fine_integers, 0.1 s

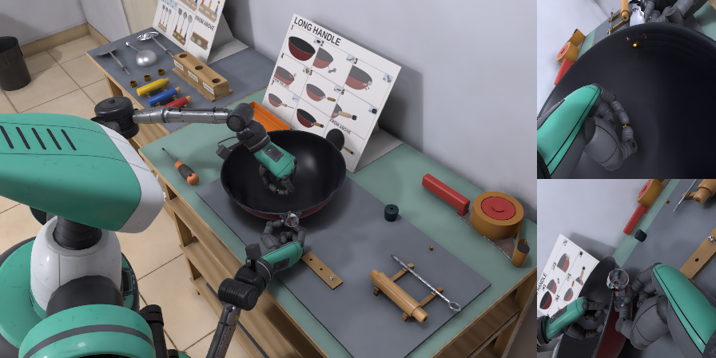R 503 110 78, 25 97 -2, 94 -25 -22, 0, tips 18 35 107, 19 54 108, 7 44 65, -10 43 58, -22 41 52. L 535 245 30, 1 0 -100, -63 78 -1, 0, tips 18 -35 106, 19 -55 108, 6 -44 64, -10 -42 57, -22 -41 52. Base. Camera 298 -659 952, 17 71 -68, 95 -30 -8
50267,11037,7768,-14831,-9070,-12169,0,1834,3530,10665,1893,5406,10834,654,4439,6465,-1009,4259,5770,-2197,4110,5186,53488,24538,3031,-10441,29560,-110,0,1795,-3543,10644,1911,-5450,10791,639,-4449,6411,-1030,-4209,5745,-2181,-4138,5209,0,0,0

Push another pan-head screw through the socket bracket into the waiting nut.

50259,11242,7904,-14835,-9076,-12164,0,1839,3933,10465,1980,5004,10616,651,4440,6456,-1052,4202,5852,-2168,4113,5171,53495,24559,3027,-10442,29559,-113,26,1808,-3852,10545,1938,-5084,10568,634,-4406,6439,-1059,-4151,5732,-2146,-4138,5196,5,4,4
